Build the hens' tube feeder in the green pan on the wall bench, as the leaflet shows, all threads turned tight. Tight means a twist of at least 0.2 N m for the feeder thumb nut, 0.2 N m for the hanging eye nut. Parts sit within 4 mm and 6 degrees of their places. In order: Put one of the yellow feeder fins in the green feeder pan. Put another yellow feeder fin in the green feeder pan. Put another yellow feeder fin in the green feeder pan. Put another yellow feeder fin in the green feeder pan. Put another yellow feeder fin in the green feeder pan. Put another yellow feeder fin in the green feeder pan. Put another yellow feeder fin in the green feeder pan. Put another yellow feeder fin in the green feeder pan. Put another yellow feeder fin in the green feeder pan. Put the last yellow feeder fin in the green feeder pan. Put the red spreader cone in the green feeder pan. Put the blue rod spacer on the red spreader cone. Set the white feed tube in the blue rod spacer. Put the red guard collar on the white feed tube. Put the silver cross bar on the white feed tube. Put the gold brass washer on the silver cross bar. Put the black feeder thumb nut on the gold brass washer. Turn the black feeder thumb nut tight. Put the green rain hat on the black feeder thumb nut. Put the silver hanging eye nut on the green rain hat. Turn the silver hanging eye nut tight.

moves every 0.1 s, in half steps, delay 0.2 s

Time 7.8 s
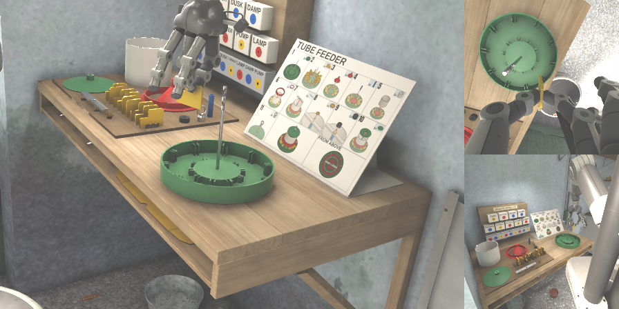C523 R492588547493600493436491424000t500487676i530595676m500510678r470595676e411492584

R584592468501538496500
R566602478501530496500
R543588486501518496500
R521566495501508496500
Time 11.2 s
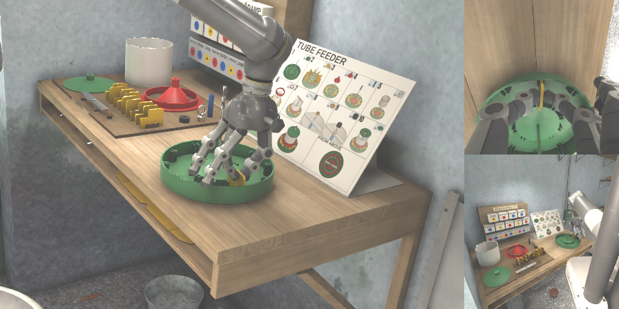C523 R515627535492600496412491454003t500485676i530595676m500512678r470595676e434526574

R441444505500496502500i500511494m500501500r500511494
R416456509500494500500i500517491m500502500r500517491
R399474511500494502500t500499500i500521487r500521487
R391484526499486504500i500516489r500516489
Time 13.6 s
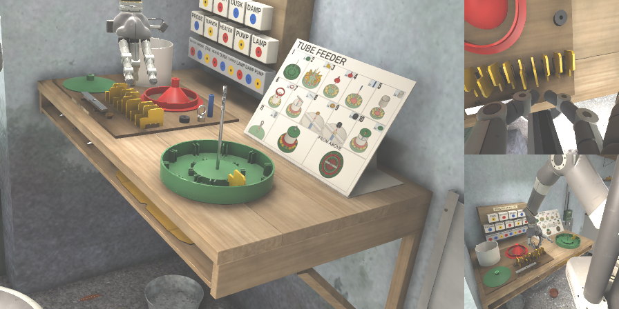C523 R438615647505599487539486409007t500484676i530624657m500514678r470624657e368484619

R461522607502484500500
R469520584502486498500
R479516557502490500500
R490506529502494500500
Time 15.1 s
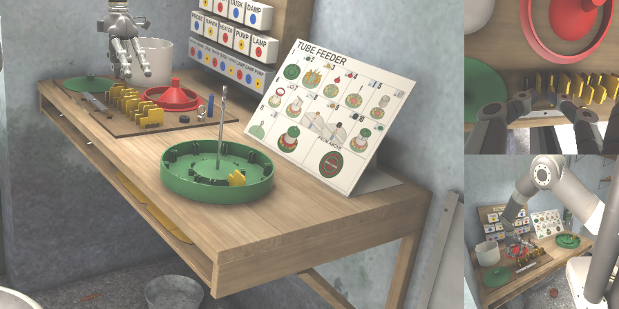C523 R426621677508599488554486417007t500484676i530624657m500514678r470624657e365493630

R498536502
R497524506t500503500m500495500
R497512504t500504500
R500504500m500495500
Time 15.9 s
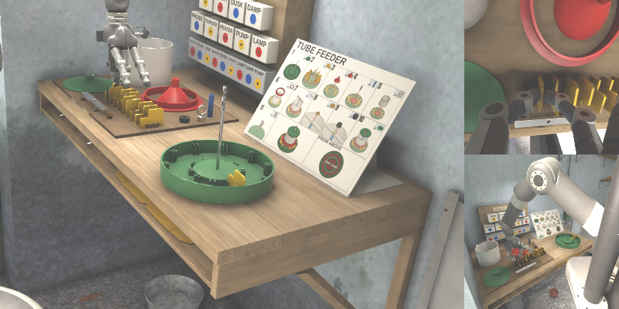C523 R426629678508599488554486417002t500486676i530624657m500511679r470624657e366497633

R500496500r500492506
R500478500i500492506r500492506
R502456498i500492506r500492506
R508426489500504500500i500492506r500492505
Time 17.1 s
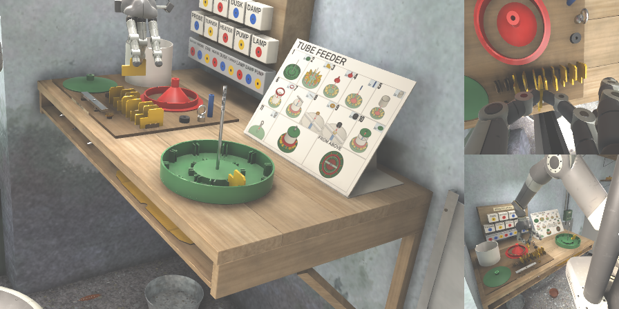C523 R447603653504599488531487406000t500486675i530603674m500509677r470602673e373484616

R590512401502514500500e555518486
R592508405502506500500e560518477
R594506405
R597504410502492498500
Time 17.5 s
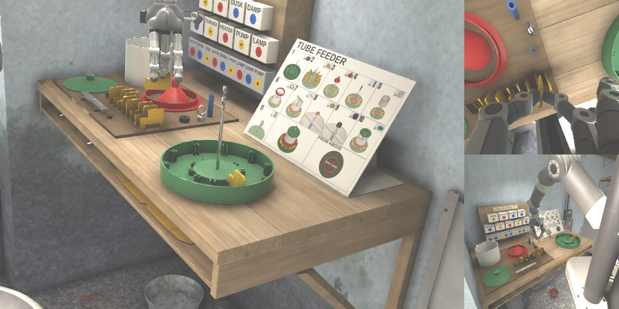C523 R467606631502599488518488402000t500486675i530603674m500509677r470595676e386488613

R599502412502482498500
R601500412502476498500
R601500412502474500500
R597502408502480500500
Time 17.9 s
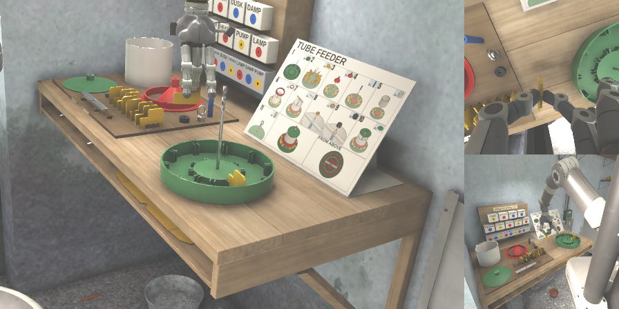C523 R489606611502599490527490404000t500486675i530603674m500509677r470595676e402494604

R592506403502492498500
R579510397502512498500
R568516389502532498500
R556524383502552498500
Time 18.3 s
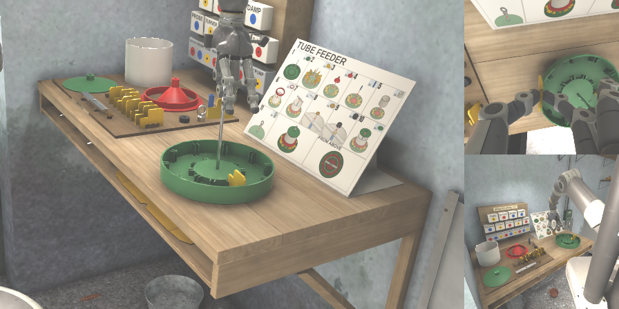C523 R510607590502600492536491407000t500486675i530603674m500509677r470595676e418504593

R545528379502568498500
R535530378500576498500
R529530389500574498500
R521526416500558498500
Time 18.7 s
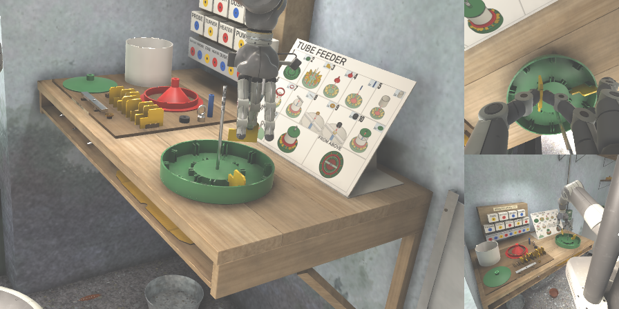C523 R521613563499600493493493400000t500486675i530603674m500509677r470595676e429518581

R512518447498536498500
R506508477498516498500
hold
R500500500500500500500
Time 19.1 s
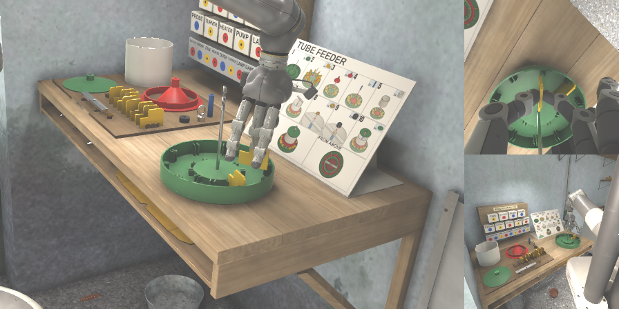C523 R525618547497600493456493410000t500486675i530603674m500509677r470595676e434526573

R500498500
hold
R500502500
R500510500498500500500
R500518498498500502500
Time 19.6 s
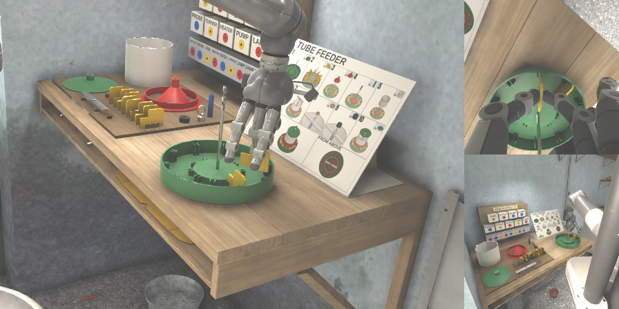C523 R526618547497600493456493411000t500486675i530603674m500509677r470595676e434527573

R503522496498500502500
R505522497
R502520498
R500520500
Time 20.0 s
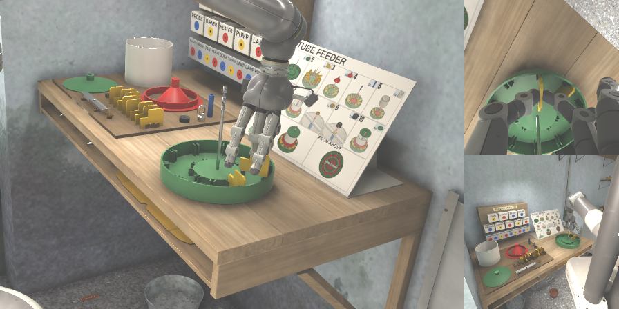C523 R526622546496600492456491411000t500487675i530603674m500509677r470595676e435530573

R500520500
R500520500
R500514500
R498510500
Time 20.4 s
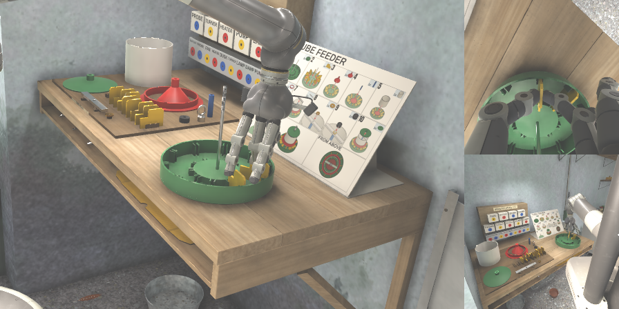C523 R526627546496600492456491411000t500487675i530603674m500509677r470595676e436532573

hold
hold
hold
R500498500t500505498i500503498m500492497
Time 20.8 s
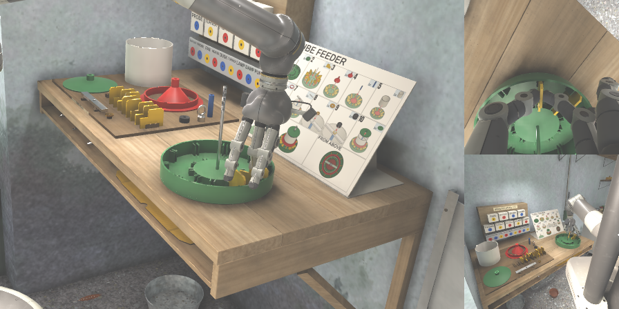C523 R526628546496600492456491411000t500487675i530603674m500509677r470595676e436533573

Rt500499500i500501500m500499500
R500496500t500498500m500501500
R500494500t500497500m500503500
R500480500t500497500m500504500
R499464506500498500500t500501500m500501500r500502499
R495452530500484498500t500501500i500508495m500501500r500511494
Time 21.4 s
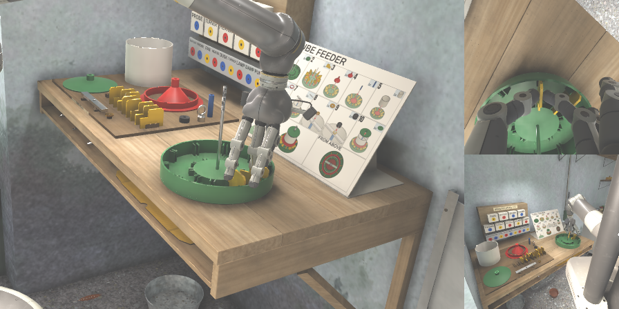C523 R526627546496600492456491411004t500484675i530603673m500512678r470595676e436532573

R493450560498466498500i500514491m500501500r500519489
R490458592497448495500t500500501i500512492r500520488
R485470613497436493500r500518488
R470476619497438493500t500499501i500506495r500512491
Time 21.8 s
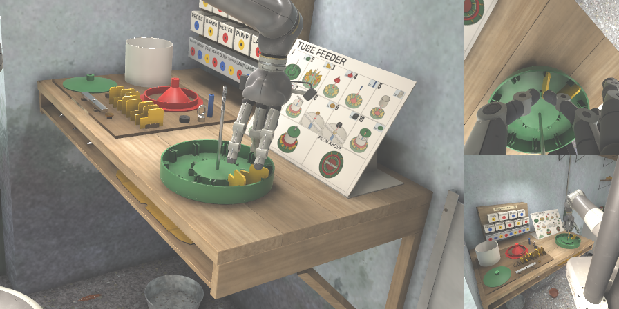C523 R525617555500600491473491404006t500484675i530612668m500513678r470608669e430521581

R456478615497444493500i500506495r500508494
R443480609499452494500i500507494r500504496
R434482603501460494500i500506494
R423484595501468494500r500501499
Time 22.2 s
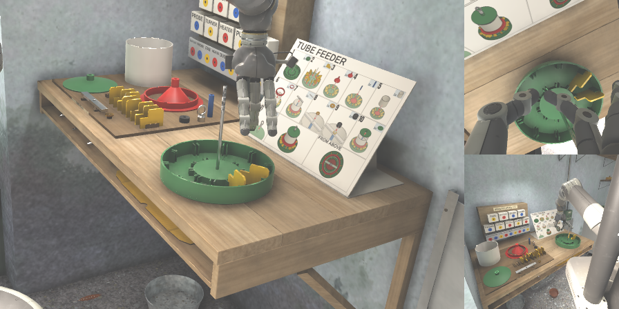C523 R518612581510599491518489402007t500484676i530619662m500514678r470623659e417505593

R415486592501474496500
R411488590501478496500
R412492586501482496500
R410496583503484496500i500501500
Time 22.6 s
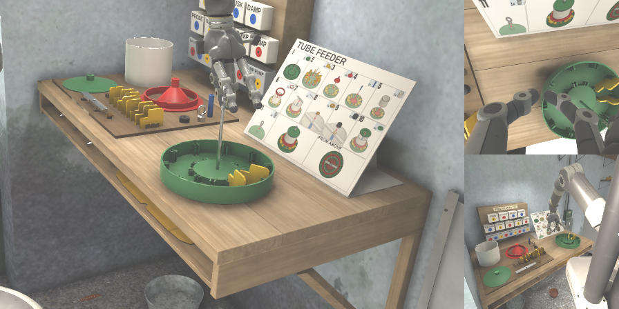C523 R500608603516599495541488410007t500484676i530624657m500514678r470624657e401490600

R408500583503488496500
R406506583503490496500
R406512583503492496500
R405516580503494496500
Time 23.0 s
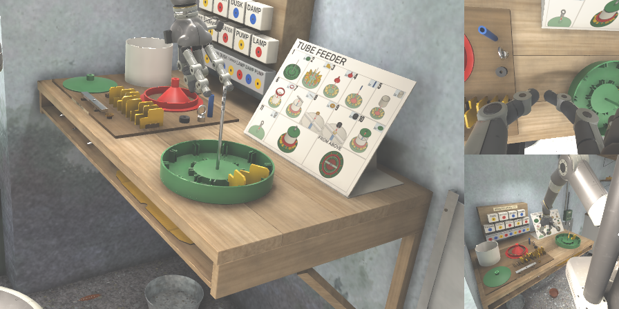C523 R480608622521598498551488415007t500484676i530626656m500514678r470624657e386482604

R407516579501496496500
R407520577501498496500
R405524578503500496500e439500539
R405524576503500496500e437504541
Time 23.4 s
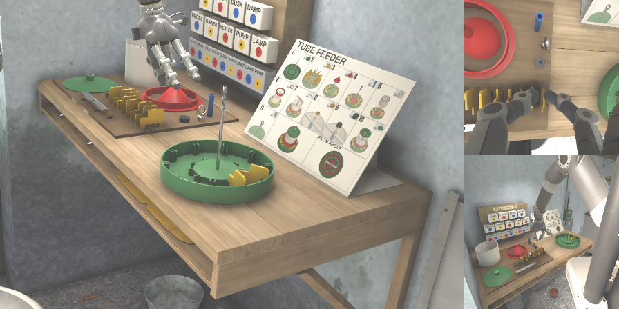C523 R459611640525597500554487417007t500484676i530625657m500514678r470624657e372479610

R405524576503500496500
R410526573503500496500
R417524568
R438520549500500498500
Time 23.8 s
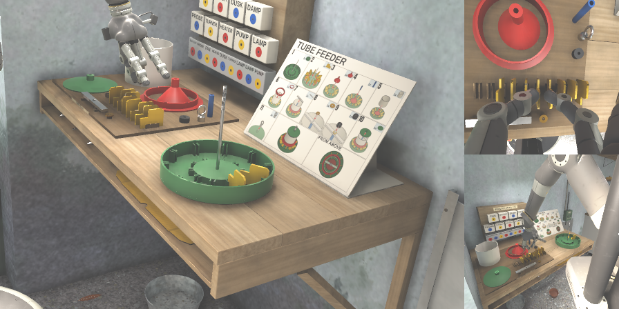C523 R437617657528596502553486416007t500484676i530625657m500514678r470624657e358481619

R461516532
R483508516
hold
hold
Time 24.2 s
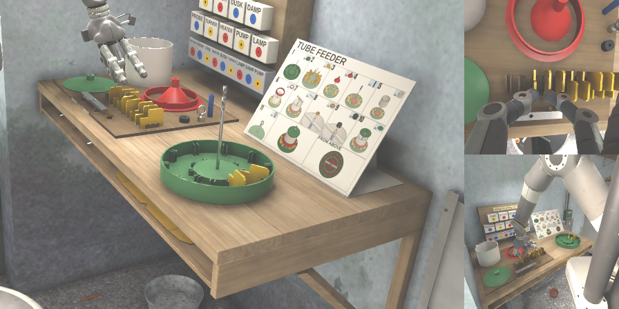C523 R425621667529596502553486416007t500484676i530625657m500514678r470624657e351484624

R500518500
R498534502
R497534504
R495524505t500505500m500496500
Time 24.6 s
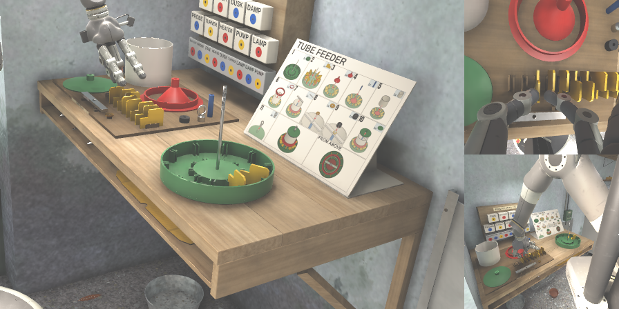C523 R425624667529596502553486416007t500484676i530625657m500514678r470624657e352486626

R495514503m500495500
Rt500506500m500495500
Rt500501499m500498499
Rt500504498i500498501m500492496r500498502
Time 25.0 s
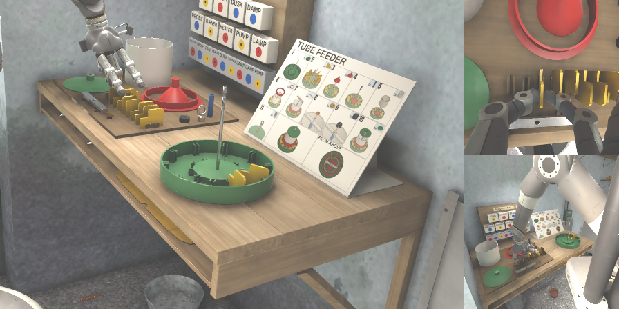C523 R424629668529596502553486416002t500487676i530625657m500512679r470624657e352488628

Rt500508496i500494505m500485493r500493506
Rt500511495i500492507m500482492
R500496500i500492506m500483492r500492506
R500480500t500511495i500492506r500492506
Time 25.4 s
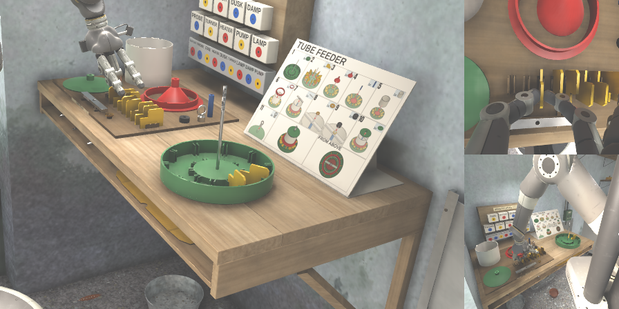C523 R424629668529596502553486416000t500487676i530621660m500511678r470621660e352488628

R502460498i500492506r500492506
R505430491502498500500i500492505r500492505
R512408477502494500500i500492505r500492505
R524410447502486500500i500492505r500492505
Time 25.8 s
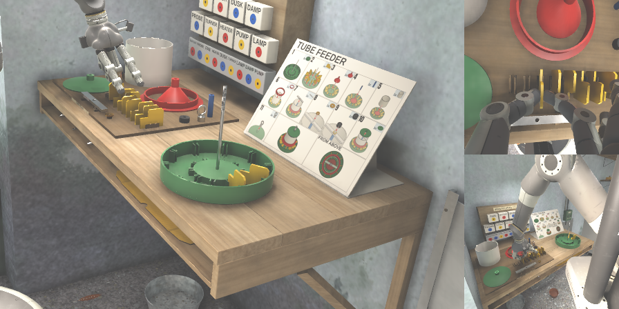C523 R425622668529596503553486416000t500488675i530612667m500510678r470612667e351483622

R537428421502480502500i500492505r500492505
R547458408501478504500i500492504r500492504
R547486408501476504500i500496502
R544502410502478502500i500498501
